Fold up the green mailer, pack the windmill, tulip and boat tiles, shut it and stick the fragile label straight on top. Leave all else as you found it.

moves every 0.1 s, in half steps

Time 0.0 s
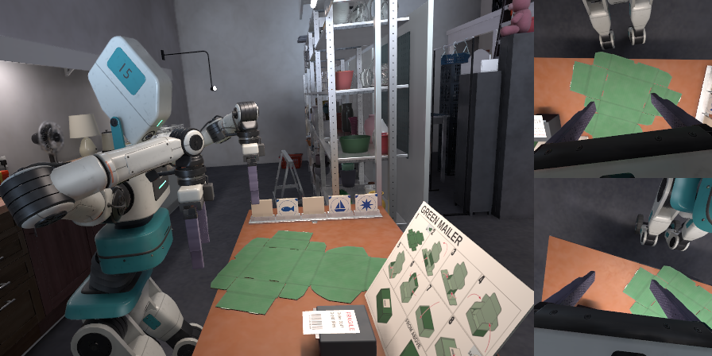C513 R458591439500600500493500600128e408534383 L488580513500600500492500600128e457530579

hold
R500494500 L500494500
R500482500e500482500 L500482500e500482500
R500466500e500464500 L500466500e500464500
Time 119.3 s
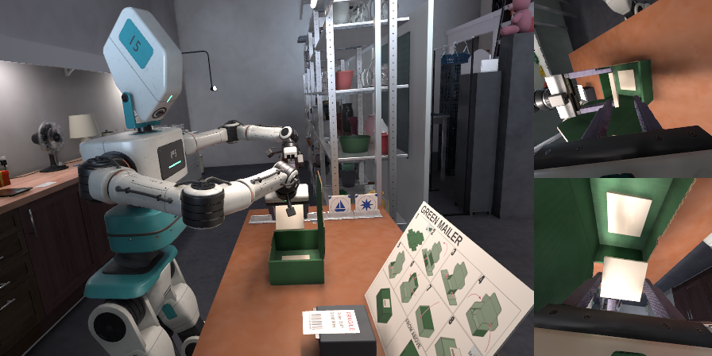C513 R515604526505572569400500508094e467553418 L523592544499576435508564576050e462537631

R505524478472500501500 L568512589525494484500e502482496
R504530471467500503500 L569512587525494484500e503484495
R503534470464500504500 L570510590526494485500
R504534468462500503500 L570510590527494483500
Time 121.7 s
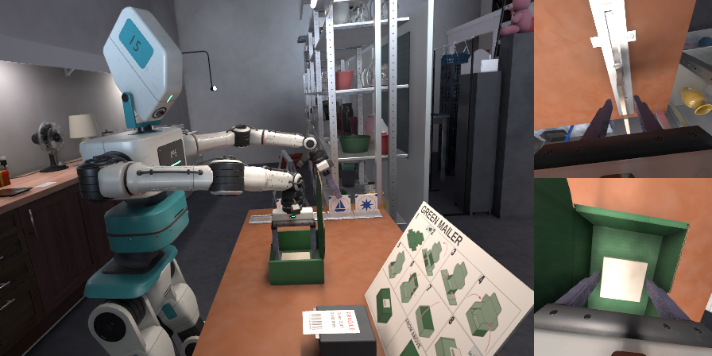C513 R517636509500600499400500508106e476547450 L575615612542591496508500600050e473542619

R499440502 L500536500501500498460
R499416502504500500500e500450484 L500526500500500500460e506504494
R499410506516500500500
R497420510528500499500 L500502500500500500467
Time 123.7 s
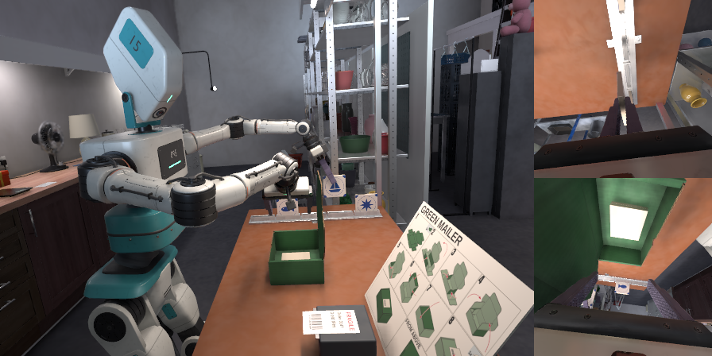C513 R516596518506571570400500509114e464550412 L567598605542590493508504600011e465532627

L418500429483500502500e448496547
L416502428483500502500e451502542
L414504427485502503500e457506534
L416504428485502503500e459510530
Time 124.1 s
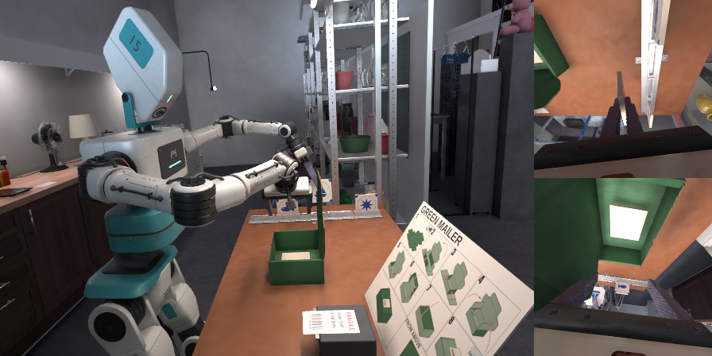C513 R515596518506571570400500509114e464550412 L549598590541589483508515599011e454532636

L416504428483500502500e461510527
L417504426483500502500e466506521
L419504423483502502500
L425504419480502503500
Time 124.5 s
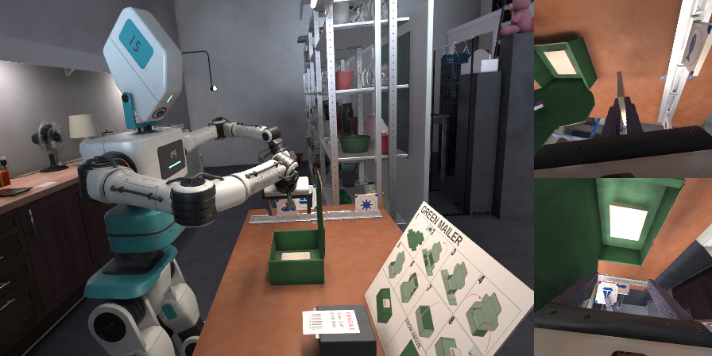C513 R515596518506571570400500509114e464550412 L533599576541587474508526596011e447534641

L434504411476500503500
L447504404471500503500
L463504396469502504500
L478502393464502504500e525502486
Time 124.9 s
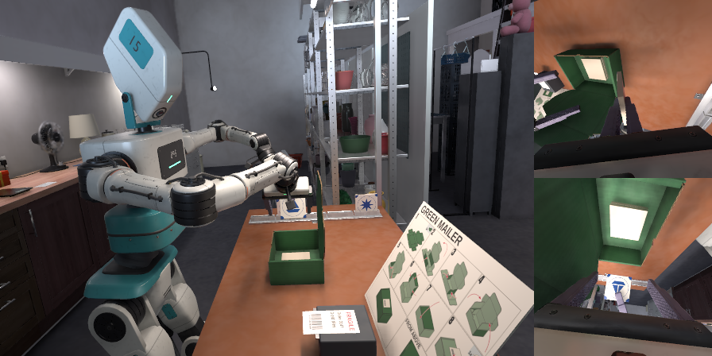C513 R515596518506571570400500509114e464550412 L520600556539582458507543590011e446536642

L487500393464500504500
L490500400464500504500
L491500418471500503500
L494500443478500502500
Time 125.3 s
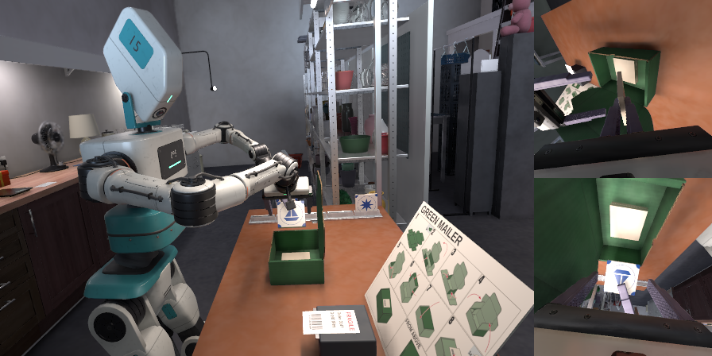C513 R516596518506571570400500509114e464550412 L517600532537568437506567574011e454538637

L498498470488502501500
L500498491
L500498500498500499500
hold
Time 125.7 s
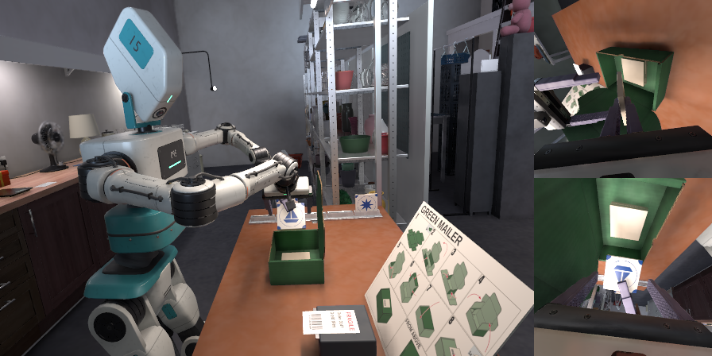C513 R515596518506571570400500509114e464550412 L516600528536564433506570571011e455539637

hold
R501510512
R502520522
R503528529
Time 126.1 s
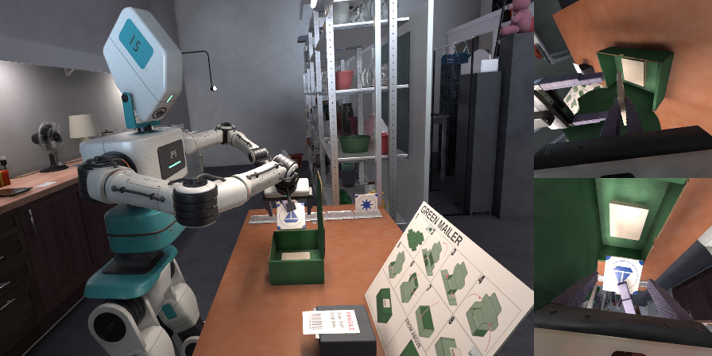C513 R516597520506571570400500509114e465551414 L516600528536564433506571571011e455539637

R504530531500500500473
R503524524
R501514514
hold
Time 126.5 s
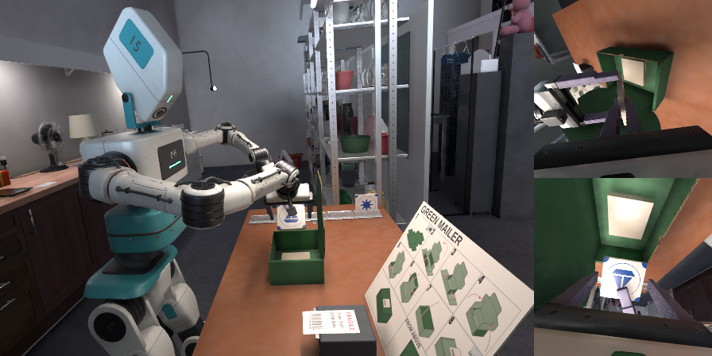C513 R516603526506571570400500509106e467554418 L516600528536564433506571571011e455539637

hold
hold
L502500501500500500539
hold
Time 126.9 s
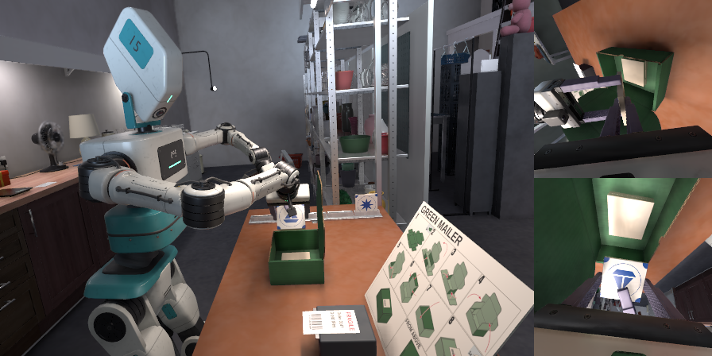C513 R517603526506571570400500509094e467554418 L516600528536564433506571571011e455539637

R499500502500498500490
hold
R500498500
hold
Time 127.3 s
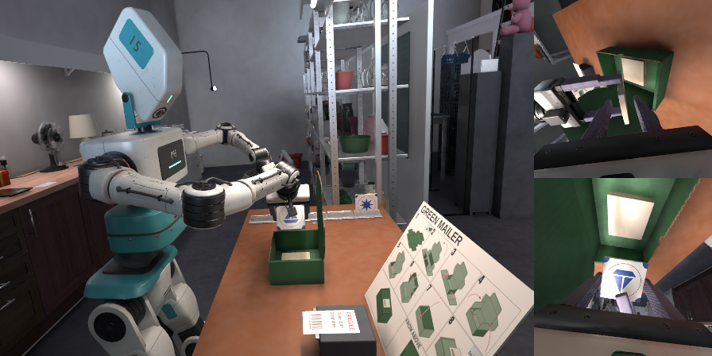C513 R516604526506571570400500508094e467554419 L517600528536564433506571571050e455539637

hold
hold
L499498502
L492486516
L483470532501500498500
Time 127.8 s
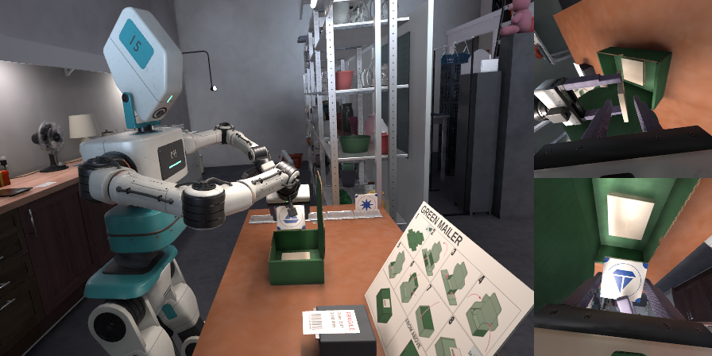C513 R516604526506571570400500508094e467554419 L516598530537564433506570571050e453539638

L481464540508510498500
R500498500499500502500 L486468538514520496500
R502506492493502501500 L495480527518528496500
R500514487484500500500 L502490517520530497497e518480487
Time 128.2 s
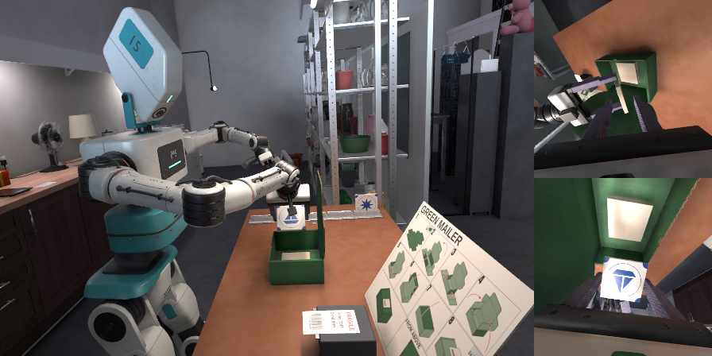C513 R516605525506574567400500509094e467553419 L513592538528571435519562576050e448538641

R500522479474500502500 L506494510521532495500
R503528472467500503500e519460533 L509496509522532493500
R503532470464500504500e519462537 L508498511522532493500
R501534469464500504500e519468542 L510498512522532493500
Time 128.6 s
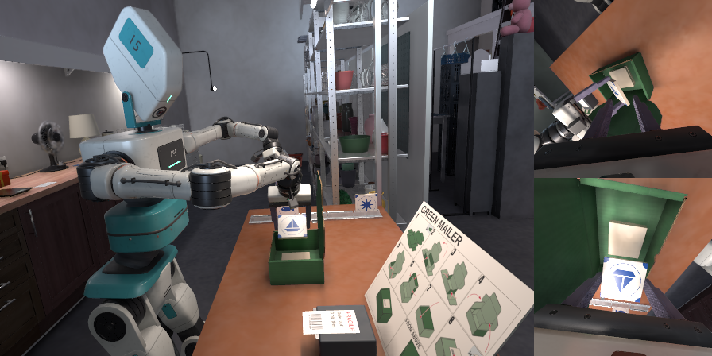C513 R517611519503588547400499508094e471546425 L515591540516580442541549577047e454533637

R501536469462500503500e518474546 L510500512522530496500
R502538471462500503500e517478552 L510498510522530496500e522488484
R502544476462500503500 L510498510522532493500e532486470
R502548476462500503500 L510500512522532493500
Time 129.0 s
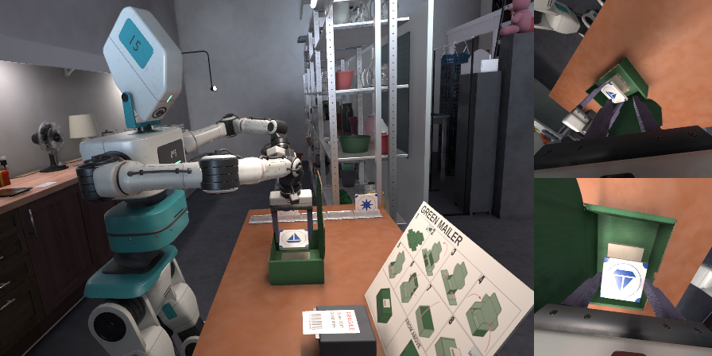C513 R517621513501598520400500508094e474542436 L517591542506588453561534572047e461530631

R501550478462500503500 L510496512521530495500
R500552479467500503500 L511496513521530495500
R499544488479500500500 L511496513522532493500
R500530496 L511496513522532493500
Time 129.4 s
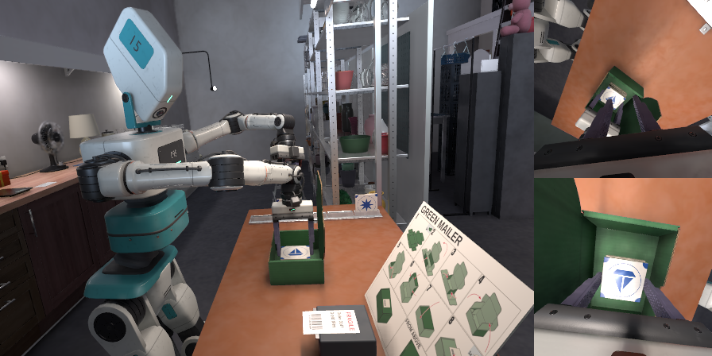C513 R517630509500600500400500509094e476544449 L519590545501594465576522561047e467527624

R498520499500500500500 L511496513523530494500
R500514500 L511498513523530494500
L511498513521530495500
L513496514521532495500e515478467
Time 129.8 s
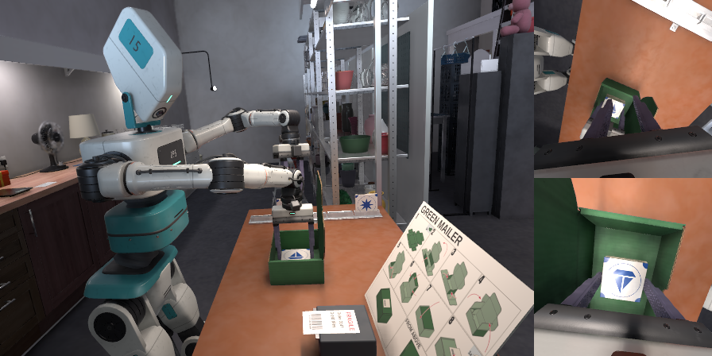C513 R517633509500600500400500509094e476546450 L522590548498598481589510544047e472524616

L513494514522532493500
R498502499 L513494514522530493500
L515496515522530493500
L516496513522532493500
